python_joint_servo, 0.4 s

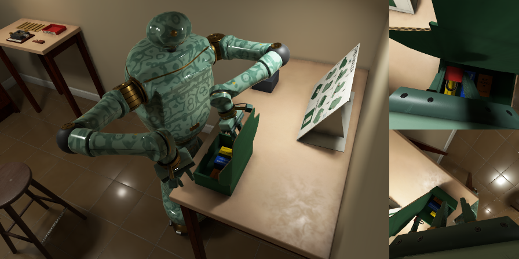R joints 130 61 -111 102 -96 99 -153, 484 -290 211, 5 24 -97, -31 -92 -25, 30. L joints 109 13 -98 116 115 -113 160, 426 26 121, 35 13 -93, 34 -94 -1, 40. Torso joints 294. Base. Camera 994 -563 983, -60 40 -69, 64 76 -12
right.servo_j([2.261, 1.059, -1.929, 1.784, -1.669, 1.726, -2.670])
right.gripper.move(0.030)
left.servo_j([1.904, 0.224, -1.713, 2.021, 2.012, -1.974, 2.791])
left.gripper.move(0.040)
torso.move(0.294)
base.move(0.000, 0.000, 0.000)

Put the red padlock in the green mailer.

right.servo_j([2.261, 1.060, -1.929, 1.783, -1.668, 1.726, -2.673])
left.servo_j([1.901, 0.199, -1.716, 1.979, 1.998, -1.967, 2.798])
left.gripper.move(0.037)
